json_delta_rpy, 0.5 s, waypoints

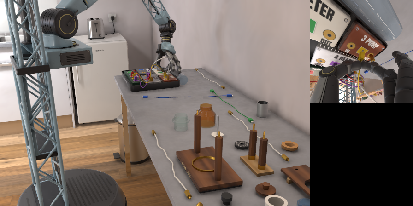R 672 134 89, -30 -35 -89, 42 -88 21, 0, tips 0 -11 159, 30 96 175, 0 7 162, -30 96 176. Base. Camera -250 -1659 599, 41 85 -33, 90 -44 -3

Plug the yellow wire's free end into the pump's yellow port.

{"arm": {"position": {"x": 7.2, "y": -7.9, "z": 0.7}, "rotation": {"roll": -3.1, "pitch": 6.8, "yaw": -1.9}, "thumb": {"thumb_x": 0.0, "thumb_y": 8.5, "thumb_z": -5.0}, "index": {"index_x": 0.0, "index_y": -0.6, "index_z": 0.1}, "middle": {"middle_x": 0.0, "middle_y": -14.5, "middle_z": -9.0}, "ring": {"ring_x": 0.0, "ring_y": -0.5, "ring_z": 0.2}}, "base": {"forward": 0.1, "left": 0.0, "turn_left": 0.0}}
